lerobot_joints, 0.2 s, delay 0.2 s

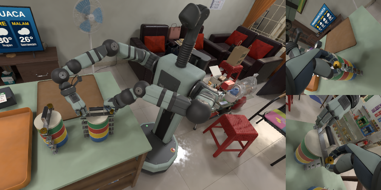R joints 118 19 30 51 -6 -75 -89, 603 -161 215, -1 -1 -100, -9 100 -1, 20, tips 12 23 104, 20 55 105, 6 56 105, -9 34 55. L joints 113 15 82 91 48 -18 -76, 478 -81 215, 0 0 -100, -26 97 0, 21, tips 13 -23 105, 20 -57 105, 5 -56 105, -8 -34 55. Torso joints 679. Base. Camera 775 330 810, -59 -45 -67, -71 69 15
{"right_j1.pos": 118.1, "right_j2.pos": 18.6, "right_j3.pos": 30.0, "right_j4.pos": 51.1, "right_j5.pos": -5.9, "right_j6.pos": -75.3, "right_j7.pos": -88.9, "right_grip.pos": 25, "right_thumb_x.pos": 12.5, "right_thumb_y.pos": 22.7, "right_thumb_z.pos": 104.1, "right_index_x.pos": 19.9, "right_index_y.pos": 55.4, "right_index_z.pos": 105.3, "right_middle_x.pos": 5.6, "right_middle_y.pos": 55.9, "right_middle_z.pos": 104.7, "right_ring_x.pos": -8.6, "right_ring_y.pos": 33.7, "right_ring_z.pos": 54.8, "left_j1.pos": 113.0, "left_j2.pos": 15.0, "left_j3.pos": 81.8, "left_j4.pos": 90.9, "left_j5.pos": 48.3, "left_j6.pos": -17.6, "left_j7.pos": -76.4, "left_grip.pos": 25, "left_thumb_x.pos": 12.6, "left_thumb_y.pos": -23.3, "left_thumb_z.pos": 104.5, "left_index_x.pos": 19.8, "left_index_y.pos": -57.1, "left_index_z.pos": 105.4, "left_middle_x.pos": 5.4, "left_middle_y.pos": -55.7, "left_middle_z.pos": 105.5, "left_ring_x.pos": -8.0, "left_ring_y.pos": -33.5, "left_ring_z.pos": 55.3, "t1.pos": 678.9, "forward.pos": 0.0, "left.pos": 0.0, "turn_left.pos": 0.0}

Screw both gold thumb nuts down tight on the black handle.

{"right_j1.pos": 126.7, "right_j2.pos": 23.2, "right_j3.pos": 28.8, "right_j4.pos": 68.2, "right_j5.pos": 1.7, "right_j6.pos": -54.9, "right_j7.pos": -77.3, "right_grip.pos": 4, "right_thumb_x.pos": 14.5, "right_thumb_y.pos": 37.5, "right_thumb_z.pos": 99.8, "right_index_x.pos": 18.8, "right_index_y.pos": 46.3, "right_index_z.pos": 103.2, "right_middle_x.pos": 5.4, "right_middle_y.pos": 49.4, "right_middle_z.pos": 102.4, "right_ring_x.pos": -8.6, "right_ring_y.pos": 33.8, "right_ring_z.pos": 50.6, "left_j1.pos": 114.1, "left_j2.pos": 11.0, "left_j3.pos": 76.7, "left_j4.pos": 80.6, "left_j5.pos": 44.7, "left_j6.pos": -36.4, "left_j7.pos": -96.8, "left_grip.pos": 4, "left_thumb_x.pos": 13.0, "left_thumb_y.pos": -32.1, "left_thumb_z.pos": 102.9, "left_index_x.pos": 18.8, "left_index_y.pos": -52.0, "left_index_z.pos": 104.3, "left_middle_x.pos": 5.4, "left_middle_y.pos": -51.0, "left_middle_z.pos": 103.6, "left_ring_x.pos": -8.0, "left_ring_y.pos": -33.5, "left_ring_z.pos": 52.3, "t1.pos": 679.0, "forward.pos": 0.0, "left.pos": 0.0, "turn_left.pos": 0.0}
